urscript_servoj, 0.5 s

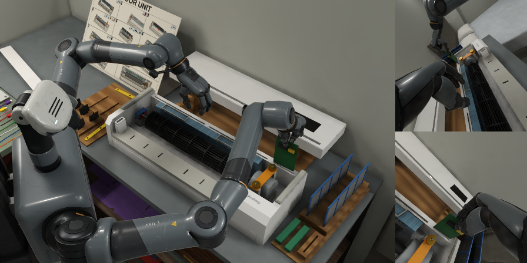R joints 88 36 -61 70 74 -66 16, 739 -11 235, 8 -4 -100, 81 58 4, 0, tips 17 38 123, 24 53 124, 6 53 124, -14 43 56. L joints 54 93 -30 124 108 -65 1, 515 209 255, 3 0 -100, -66 75 -2, 35, tips 17 -21 124, 26 -73 125, 6 -73 124, -13 -41 66. Torso joints 553. Base. Camera 172 -793 1165, 24 68 -69, 94 -33 0
servoj([1.5273, 0.6205, -1.0575, 1.2137, 1.2888, -1.1479, 0.2747]) # right
rq_move(255) # right
set_thumb([0.017, 0.038, 0.123]) # right
set_index([0.024, 0.053, 0.124]) # right
set_middle([0.006, 0.053, 0.124]) # right
set_ring([-0.014, 0.043, 0.056]) # right
servoj([0.9496, 1.6230, -0.5177, 2.1707, 1.8817, -1.1296, 0.0196]) # left
rq_move(161) # left
set_thumb([0.017, -0.021, 0.124]) # left
set_index([0.026, -0.073, 0.125]) # left
set_middle([0.006, -0.073, 0.124]) # left
set_ring([-0.013, -0.041, 0.066]) # left
set_torso([0.553])
set_base([0.000, 0.000, 0.0000])

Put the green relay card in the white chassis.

servoj([1.5202, 0.6148, -1.0615, 1.2141, 1.2804, -1.1395, 0.2797]) # right
set_thumb([0.019, 0.053, 0.118]) # right
set_index([0.023, 0.044, 0.121]) # right
set_middle([0.006, 0.047, 0.121]) # right
set_ring([-0.013, 0.043, 0.056]) # right
rq_move(160) # left
set_ring([-0.013, -0.041, 0.067]) # left
set_base([0.000, 0.000, 0.0004])
